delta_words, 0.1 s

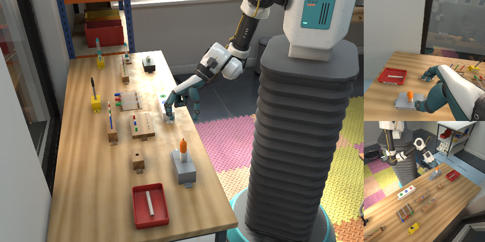R -1 599 892, -3 88 -47, -100 -1 5, 61, tips 15 9 124, 24 84 126, 6 85 125, -10 41 64, -22 40 58. Base. Camera 804, -1 57 82, 100 1 0

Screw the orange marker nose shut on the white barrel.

R left 2 up 3 away 2 tipnear 2 cw 1 close 1t500499500i500501499m500500500r500500501l500500501 B500500500
